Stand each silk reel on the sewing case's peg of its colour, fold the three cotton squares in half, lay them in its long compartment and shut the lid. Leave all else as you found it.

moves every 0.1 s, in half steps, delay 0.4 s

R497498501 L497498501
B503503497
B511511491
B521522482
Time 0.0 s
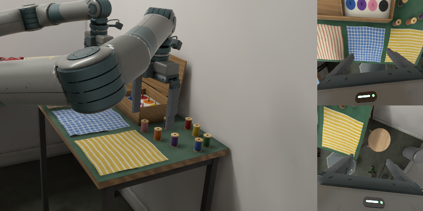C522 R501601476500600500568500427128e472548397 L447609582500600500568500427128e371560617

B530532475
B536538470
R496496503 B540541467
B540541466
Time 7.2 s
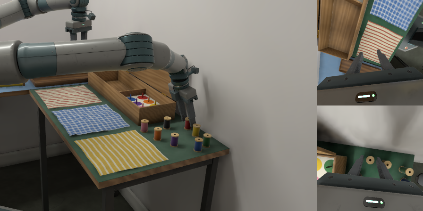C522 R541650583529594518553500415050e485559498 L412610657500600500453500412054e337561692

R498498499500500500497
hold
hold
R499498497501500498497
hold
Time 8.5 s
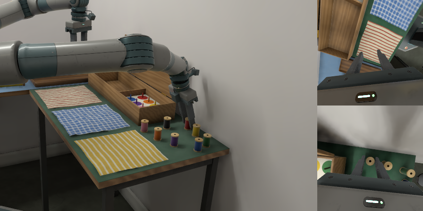C522 R541650583529594518553500415038e485560498 L412610657500600500453500412054e337561692

R499498497500500500497
hold
R499498497500500500497
hold
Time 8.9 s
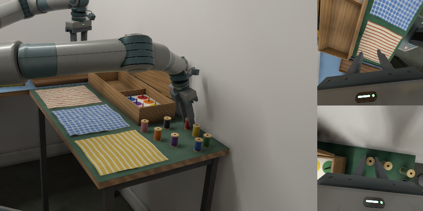C522 R541650583529594518553500415032e485560498 L412610656500600500453500412054e337561692

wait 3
R496490499
R495482496
R491468495
R490456492
R486440491
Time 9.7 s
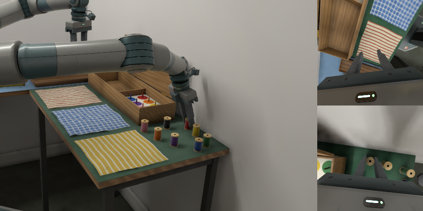C522 R541650583529594517553500415029e485560498 L412610656500600500453500412054e337561692

R484430490
R482422491
R479420494e491458490
R469426508e489456502
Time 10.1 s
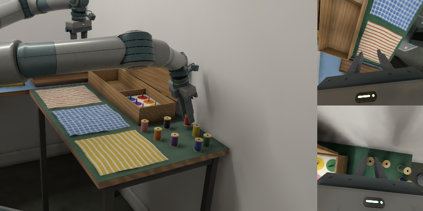C522 R540643582529594518553500415029e484555496 L412610656500600500453500412054e337561692

R461438526
R450458550
R446476568
R439490580
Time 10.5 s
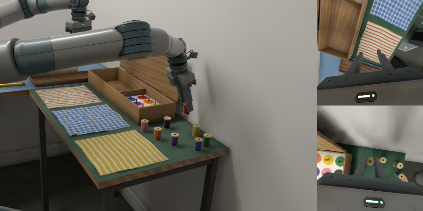C522 R536630581529594518553500415029e483547493 L412610656500600500453500412054e337561692

R437496586
R434498587e481496580
R434498587e478496584
R436498588e476498585
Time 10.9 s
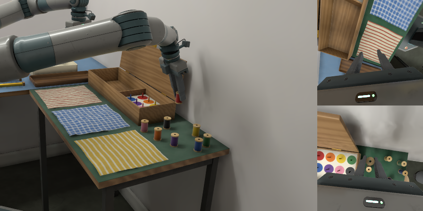C522 R527624592529594517553499415029e481543501 L412610657500600500453500412054e337561692

R436498589
R434498589502500501500
R434500587
R438500584
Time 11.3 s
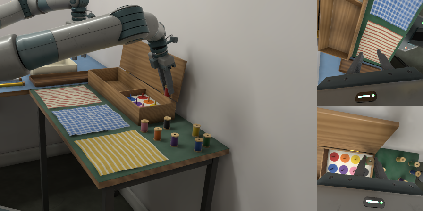C522 R516624609529594517553499415029e477542515 L412610657500600500453500412054e337561692

R439498580
R446496574
R452498563
R460502551
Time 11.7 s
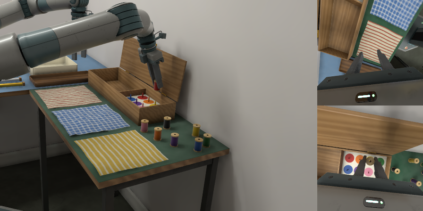C522 R504625625529594517553500415029e472543530 L412610657500600500453500412054e337561692

R468506542
R476516532
R481526523
R489534513e489522524
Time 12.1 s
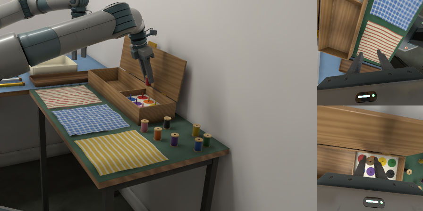C522 R495625637529594517553500415029e466544542 L412610657500600500453500412054e337561692

R494536506
R498532499
R499522497
R499512497
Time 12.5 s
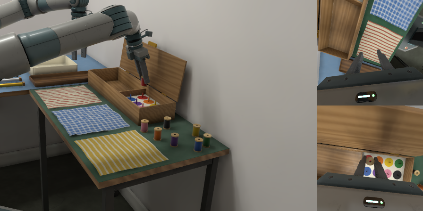C522 R491629643529594518553500415029e463547547 L412610657500600500453500412054e337561692

R499502497
hold
hold
hold
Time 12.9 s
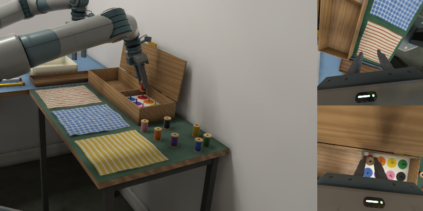C522 R491634643529594518553500415029e463550548 L412610657500600500453500412054e337561692

R499500497
R499504496
R499510496
R499512496
R499516497
R499518497
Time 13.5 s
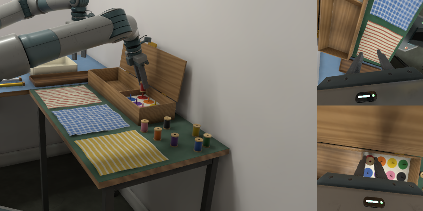C522 R491635643529594518553500415029e463550548 L412610657500600500453500412054e337561692

R499520497
R501518498
R501516498
R499514497
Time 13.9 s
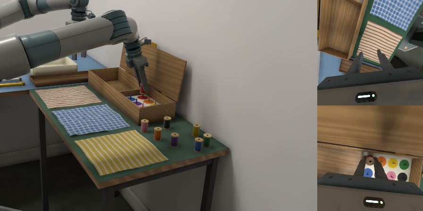C522 R491638643529594518553500415029e464552548 L412610657500600500453500412054e337561692

R499510496
R499506497
R499502497
R499500497
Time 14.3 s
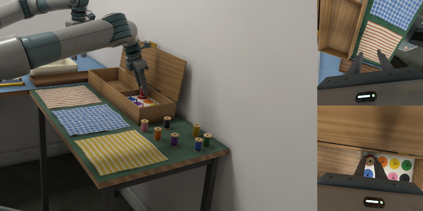C522 R491641643529594518553500415029e464554549 L412610657500600500453500412054e337561692

hold
hold
hold
R499498497500500500508
